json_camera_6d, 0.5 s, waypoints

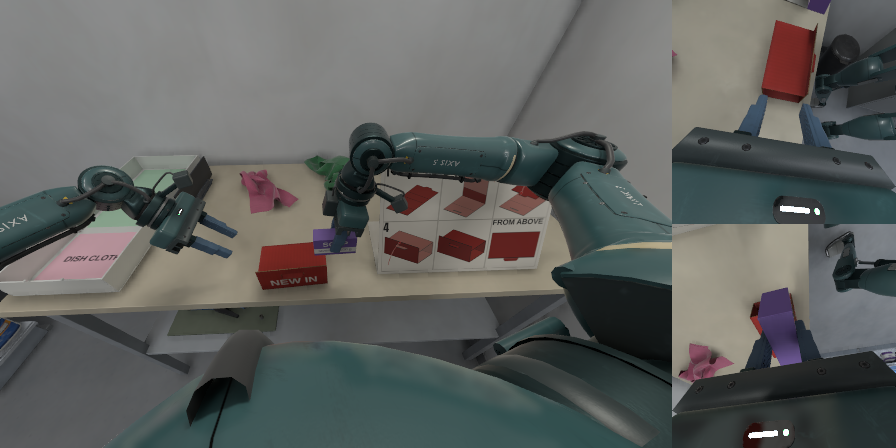R -2 33 476, -25 69 68, 9 71 -70, 32. L -236 40 487, 66 47 59, 11 71 -69, 46. Base. Head -20 46. Camera 508, 0 -70 -72
{"right": {"position": [-0.002, 0.033, 0.476], "rotation": [0.963, 0.117, 0.242, 0.088, 0.712, -0.697], "gripper": 0.032}, "left": {"position": [-0.236, 0.040, 0.487], "rotation": [0.740, -0.523, -0.423, 0.110, 0.715, -0.691], "gripper": 0.046}, "base": [0.000, 0.000, 0.000], "head": [-0.348, 0.798]}

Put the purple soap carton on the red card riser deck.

{"right": {"position": [-0.097, 0.035, 0.510], "rotation": [0.959, 0.106, 0.263, 0.111, 0.713, -0.693], "gripper": 0.029}, "left": {"position": [-0.236, 0.040, 0.487], "rotation": [0.739, -0.525, -0.422, 0.111, 0.713, -0.692], "gripper": 0.046}, "base": [0.000, 0.000, 0.000], "head": [-0.348, 0.797]}
